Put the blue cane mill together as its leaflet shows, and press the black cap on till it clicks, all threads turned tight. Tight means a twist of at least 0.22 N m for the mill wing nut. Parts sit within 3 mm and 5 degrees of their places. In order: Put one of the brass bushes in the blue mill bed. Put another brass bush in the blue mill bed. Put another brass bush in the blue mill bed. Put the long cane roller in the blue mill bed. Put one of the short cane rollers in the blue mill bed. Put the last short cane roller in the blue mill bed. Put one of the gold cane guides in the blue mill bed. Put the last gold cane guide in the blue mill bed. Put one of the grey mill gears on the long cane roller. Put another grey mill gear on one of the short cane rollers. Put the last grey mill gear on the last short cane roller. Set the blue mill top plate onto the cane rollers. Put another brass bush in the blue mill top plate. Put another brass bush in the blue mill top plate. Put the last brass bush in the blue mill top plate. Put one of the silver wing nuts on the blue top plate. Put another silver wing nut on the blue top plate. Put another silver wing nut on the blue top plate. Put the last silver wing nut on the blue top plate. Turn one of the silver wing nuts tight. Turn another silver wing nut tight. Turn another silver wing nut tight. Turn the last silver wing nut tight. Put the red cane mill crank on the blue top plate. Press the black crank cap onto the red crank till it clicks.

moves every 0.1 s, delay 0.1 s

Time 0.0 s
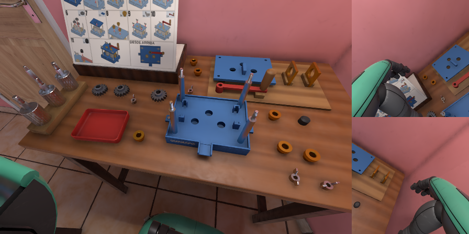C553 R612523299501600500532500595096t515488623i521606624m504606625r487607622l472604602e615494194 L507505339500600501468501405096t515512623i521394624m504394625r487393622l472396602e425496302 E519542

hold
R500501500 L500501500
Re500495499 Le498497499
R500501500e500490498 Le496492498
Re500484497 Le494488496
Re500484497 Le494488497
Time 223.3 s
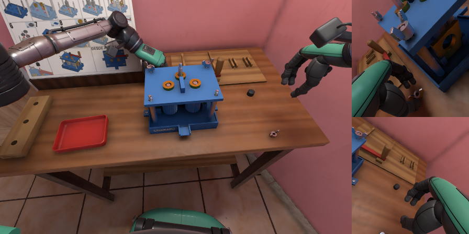C555 R572567319500600500508500600028t515525624i524568625m507568625r490540566l478539559e626519230 L481600365505600499402505517029t514475625i524431625m506431625r490460566l479461560e420539300 E506546

L499509500t501494500i500505500m500505500
L500505499i500505500m500505500
Lt500495500i500505500m500505500
Lt500495500i500505500m500505500
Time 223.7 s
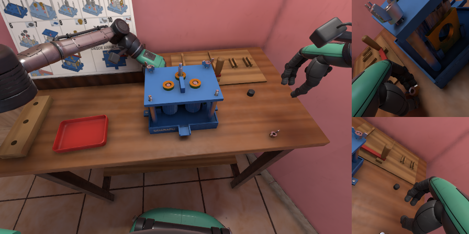C555 R572567319500600500508500600028t515525624i524568625m507568625r490540566l478539559e626519230 L481605365505600499402505517020t515470625i524435625m506435625r490460566l479461560e421541300 E506546

Lt500495500i500505500m500505500
Lt500494500i500505500m500505500
Lt500498500i500506500m500501500
Lt500494498i499502499m500502499r500500499
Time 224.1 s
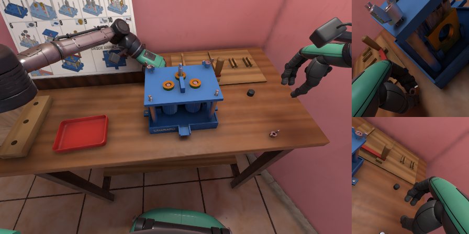C555 R572567319500600500508500600028t515525624i524568625m507568625r490540566l478539559e626519230 L481605365504600499402505517012t515468625i524440626m506440626r490460566l479461560e421541300 E506546

Lt501489496i499503498m500504497r500500497l500499498
Lt501485495i498504498m500505497l501500497
L500499500t501487496r500500497l501500497
L500490500i499506498m500505498r500500497l501500498
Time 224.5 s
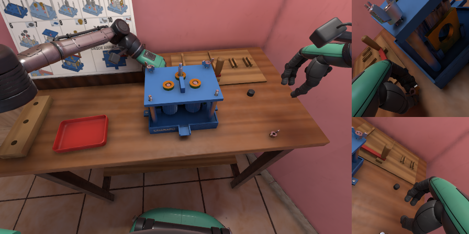C555 R572567319500600500508500600028t515525624i524568625m507568625r490540566l478539559e626519230 L481605365504600499402505517010t515466624i524441625m506441625r490460564l479461558e421541300 E506546

L500478500r500500497l500500498
L500464500500499500500r500500497l500500498e493481500
L500454500e493476500
L500447500r500499497l500499498e495475501
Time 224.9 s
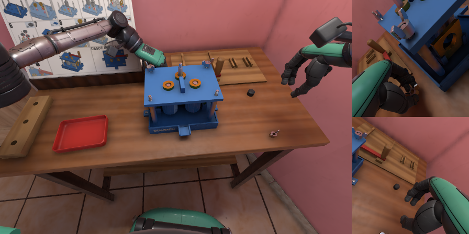C555 R572567319500600500508500600028t515525624i524568625m507568625r490540566l478539559e626519229 L481598365504600499402505517010t515465624i524441625m506441625r490460561l479461555e419538299 E506546

L500445499e495476499
L500444492500497500500e486476494
L501447482500494500500r499499498l500499498e477477489
L500455468500490500500e465480481
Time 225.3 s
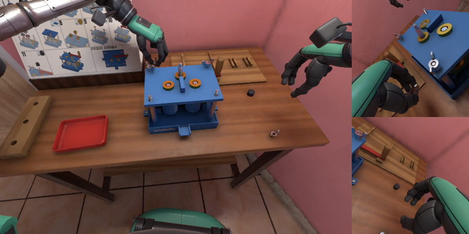C555 R572568319499600500508500600028t515525624i524568625m507568625r490540566l478539559e626519229 L481576364504600500401504515010t515465624i524441625m506441625r490459558l479460553e415527298 E506546

L500465457499487500500e459483474
L501473450499485499500r500498499l500499499e458485469
L501480446499485499500e461487466
L501487444499485500500e465492466
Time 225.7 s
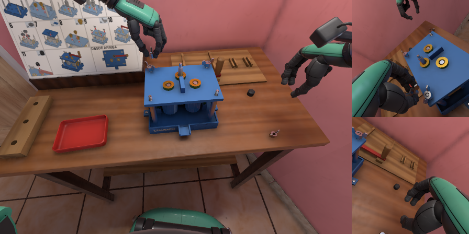C555 R572567319499600500508500600028t515525624i524568625m507568625r490540566l478539559e626519229 L481560348504600501400504498010t515465624i524441625m506441625r490458556l478459551e400520289 E506546

L502493443499484500500e468495466
L502503446499484500500
L501508453499485500500
L501517466499490500500
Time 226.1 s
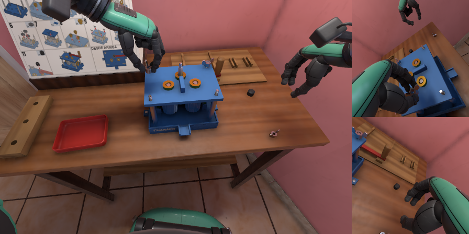C555 R572568319499600500508500600028t515525624i524568625m507568625r490540566l478539559e626519230 L482557328504600501403505478010t515465624i524441625m506441625r490457556l478458551e387518275 E506546

L501520480499494500500
L501515492
hold
hold
